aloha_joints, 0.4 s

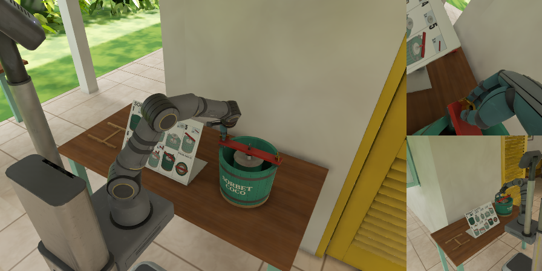R joints 50 24 31 97 26 43 -71, 520 -112 973, 0 -1 -100, 86 51 -1, 11, tips 12 26 104, 18 49 105, 3 50 106. Torso joints 523. Base. Camera -374 -559 1700, 69 42 -59, 53 -85 1
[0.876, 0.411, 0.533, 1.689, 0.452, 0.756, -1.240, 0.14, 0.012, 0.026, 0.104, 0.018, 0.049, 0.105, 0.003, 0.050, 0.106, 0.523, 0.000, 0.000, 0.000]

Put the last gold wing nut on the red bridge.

[0.874, 0.417, 0.532, 1.689, 0.451, 0.751, -1.243, 0.00, 0.014, 0.038, 0.101, 0.017, 0.043, 0.103, 0.003, 0.044, 0.104, 0.523, 0.000, 0.000, 0.000]
